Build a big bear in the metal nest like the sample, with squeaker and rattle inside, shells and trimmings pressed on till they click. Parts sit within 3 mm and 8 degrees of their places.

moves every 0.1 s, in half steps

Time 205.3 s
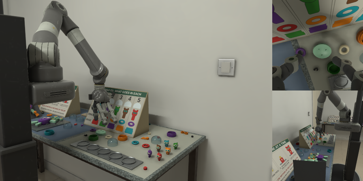C509 R450587560499600500557500418074t500451676i530625657m500547678r470624657e392438567

R510512477
R504512490
R500510498
hold
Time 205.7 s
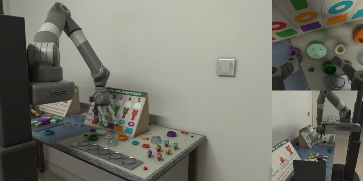C509 R452589557500600500557500418074t500451676i530625657m500547678r470624657e395440569

hold
hold
R500514500
R500530500
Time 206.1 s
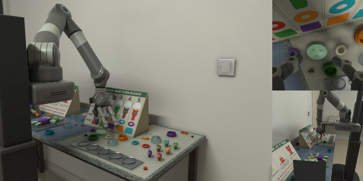C509 R452591557500600499558500418074t500451676i530625657m500547678r470624657e396441570

R500540500502502498500
R500540500
R500534500500500500500
R500528500
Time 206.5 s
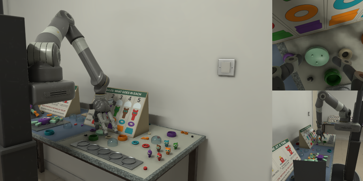C509 R452600557500600500557500418074t500451676i530625657m500547678r470624657e398449575

R500518500
R500508500
hold
hold
R500500500
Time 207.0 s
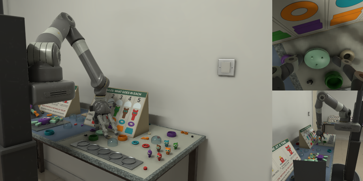C509 R452602557500600500557500418074t500451676i530625657m500547678r470624657e399451576

Rt500505500m500495500
hold
Rt500505500m500495500
Rt500505500m500495500
Rt500505500m500495500
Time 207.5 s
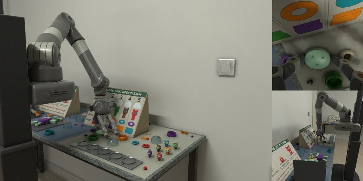C509 R452602557500600500557500418065t500455676i530625657m500543678r470624657e399451576

Rt500502500i500498501m500496500r500498501
Rt500502499i500496504r500494505
R500498500i500493506m500496499r500494505
R500496500t500504499i500492506m500495499r500495504
R500492500r500494505
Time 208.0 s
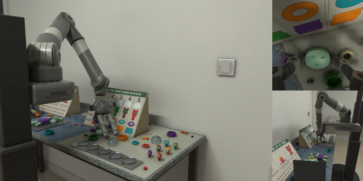C509 R452601557500600500557500418063t500455676i530616664m500542678r470618662e399451576

R500488500i500495504r500494504
R500482498i500496503r500494504
R500478498
R500476500
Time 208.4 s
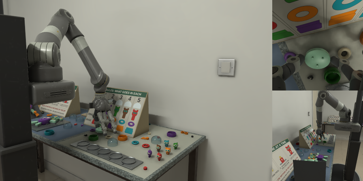C509 R452597557500600500557500418063t500456676i530612667m500542678r470612667e398447573

R500480500
R500484500
R500490500
hold
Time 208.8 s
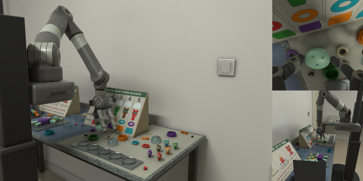C509 R452594557500600500557500418063t500456676i530611667m500542678r470611667e397443571

hold
hold
R497492508e487496496
R493484519500498500500e477490492
R487486540
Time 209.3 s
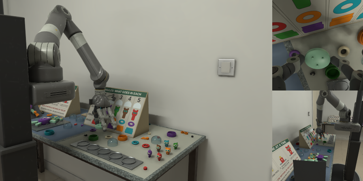C509 R451592559500600500558500418063t500456676i530611667m500542678r470611667e395442570

R478492557500496500500
R451494561500492500500
R420494555500492500500
R405496547500492500500
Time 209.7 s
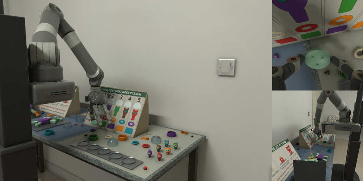C509 R440590572500600500561500421063t500456676i530611667m500542678r470611667e383441567

R402498542502490500500e418496468
R402500540502490500500e421498466
R400500540500490500500
R403500544500490500500
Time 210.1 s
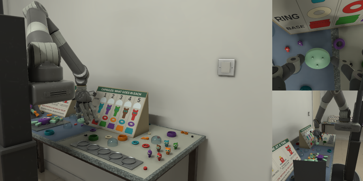C509 R418590581501600500567500426063t500456676i530611667m500542678r470611667e365440559

R406500551500490502500
R407500555500490502500
R409500558502490500500
R411498558502490500500e445522475
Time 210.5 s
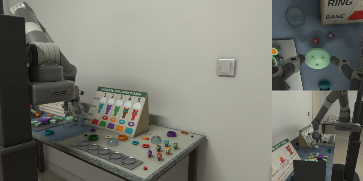C509 R397590593501600500572500431063t500456676i530611667m500542678r470611667e352443553

R411498558500490502500
R411500558500490502500
R413502556502492500500
R425500550502492500500
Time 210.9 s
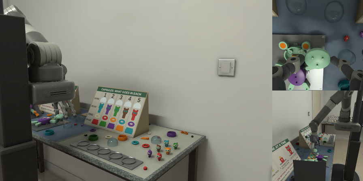C509 R379590604500600500577500436063t500456676i530611667m500542678r470611667e341449548

R436500540500492500500
R452502532
R468504523502496502500
R484508511
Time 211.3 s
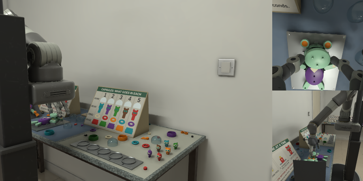C509 R365591613501600500580499440063t500456676i530611667m500542678r470611667e337453547

R495510503
hold
hold
hold
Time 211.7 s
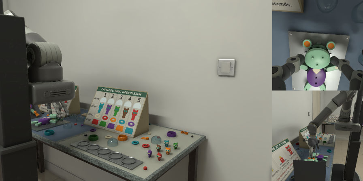C509 R365592614500600500580500440063t500456676i530611667m500542678r470611667e337454548

hold
R502502500500502500500
R502504498
R502506498
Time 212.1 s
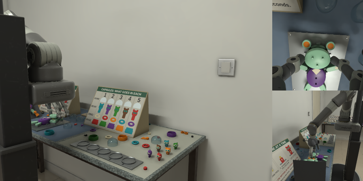C509 R365593614500600500580500439063t500456676i530611667m500542678r470611667e337454548

R500508500
R500510500e494512501
R500508500
R500506498
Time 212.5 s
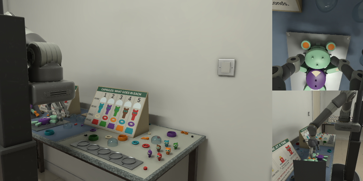C509 R365595614500600500580500439063t500456676i530611667m500542678r470611667e337456549

R500504500
hold
hold
Rt500502500i500499500m500496500r500499501
Rt500501500i500499500m500499500r500500501
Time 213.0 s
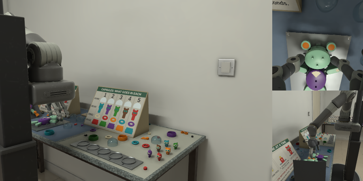C509 R365595614500600500580500439064t500455676i530610668m500542678r470611667e337457549

Rt500499500i500501500m500501500r500500499
Rt500498500m500502500r500500499
Rt500496500m500503500r500500499
Rm500503500
Ri500501499r500502499
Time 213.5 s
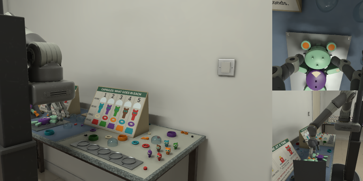C509 R365595614500600500580500439069t500453676i530612667m500545678r470611666e337457549

Ri500506495r500506496
R500496498i500509492r500510493
R500478498i500509492r500510493
R500462500i500507494r500506496
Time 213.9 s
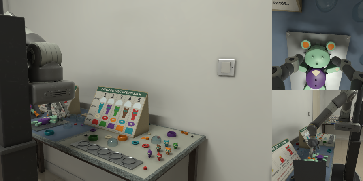C509 R365593614500600500580500439071t500452676i530619661m500546678r470621660e337455548

R500472498500502500500r500504497
R501492496500504500500
Ri500502499
hold
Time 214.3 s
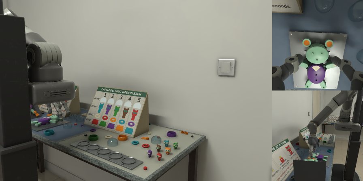C509 R365590613500600500578500438071t500452676i530624657m500546678r470624657e337453546

Rt500504500m500496500
Rt500512500m500488500
Rt500512500m500488500
Rt500512500m500488500
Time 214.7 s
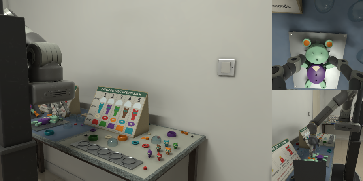C509 R365590613500600500578500438054t500460676i530625657m500537678r470624657e337453546

Rt500512500m500488500
Rt500512500m500488500
Rt500505500m500498500
Rt500502499i500498502m500497499r500498501
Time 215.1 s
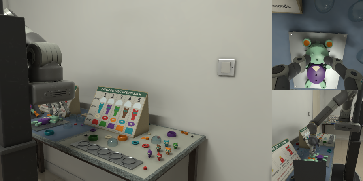C509 R365590613500600500578500438030t500472676i530625657m500525678r470624657e337453546

Rt500503500i500499500m500497500r500500499
Rt500502500m500497500r500500499
Ri500499501r500498502
Rt500502500i500504496m500498500r500501499
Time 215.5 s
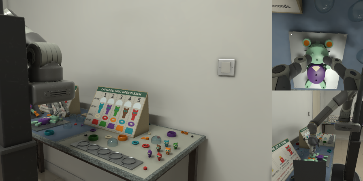C509 R365590613500600500578500438026t500474676i530620661m500523678r470623658e337453546

Ri500504496m500497500r500501500
Ri500501499r500498502
Ri500504496m500499500r500501500
Rt500502500i500503497m500498500r500497502
R500500498t500501500i500505495r500501499
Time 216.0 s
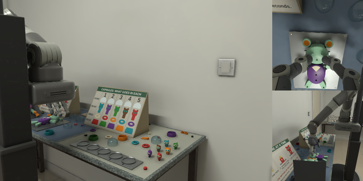C509 R365590613500600500578500438022t500475676i530619662m500520678r470623659e337453546

R500508498t500501500i500503497m500498500r500498502
R500518500i500503497m500501500r500503498
R500520500
R500520500i500503497m500502501
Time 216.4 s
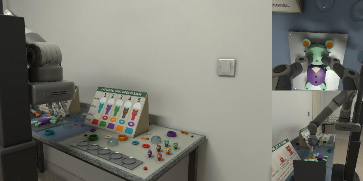C509 R365591613500600501578501438020t500477675i530617664m500520677r470624657e337454547

R500528498i500508493m500501501
R500534498i500506495m500498500r500499501
R500534498t500500501i500504496r500497502
Ri500501499r500497503
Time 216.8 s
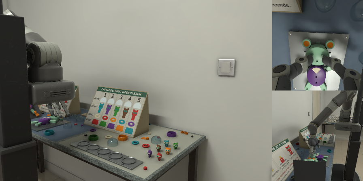C509 R365592613499600501578502438020t500477674i530619662m500521676r470622659e337454548

hold
Ri500502498r500495503
R500530498i500504497r500496503
R500508498t500498501i500505496m500500501r500500499
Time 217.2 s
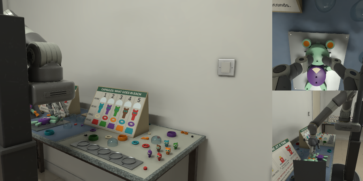C509 R365592613499600501579502438020t500477674i530617663m500521676r470617663e338454548

R500484498t500494502m500504502r500505496
R500472498t500493501i500505496m500508501r500507494
R500468498t500494501i500504496m500507501
R500478500
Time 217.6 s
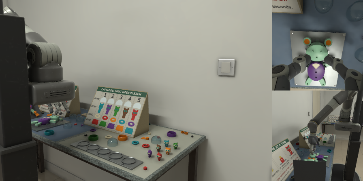C509 R365586613500600501579501438033t500471676i530621660m500527678r470624657e338451545

R500488502t500498500i500504496
hold
hold
hold
hold
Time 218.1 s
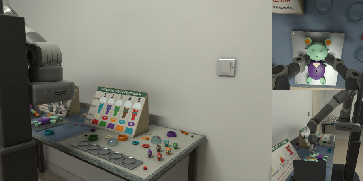C509 R365586613500600500578500438035t500470676i530621660m500528678r470624657e338450545

Rt500497501m500504501
Rt500482505i500505496m500518504
Rt500459506m500540505
Rt500446500i500502498m500551500
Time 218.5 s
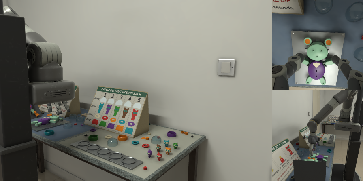C509 R365586613500600500578500438089t500444682i530625657m500557684r470624657e338450545

Rm500543495
hold
Rt500487496
Rt500492497
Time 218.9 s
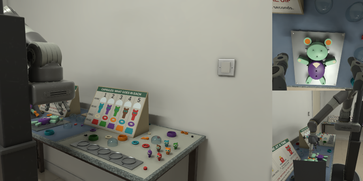C509 R365586613500600500578500438152t500411678i530625657m500590678r470624657e338450545

Rt500495498
R505498495t500506499m500492500
R512494488500502500500t500511499m500488500
R522494475500506500500m500489500
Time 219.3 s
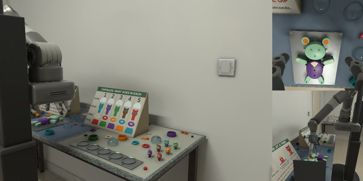C509 R367585611500600500578500437139t500417677i530625657m500580679r470624657e338449544

R537496462500510500500t500508499m500490500e506484491
R549500448500512500500t500507499m500489499e510480491
R562502431498514500500t500507500m500489500e517474495
R572500425500516500500t500507500m500489500e525470498
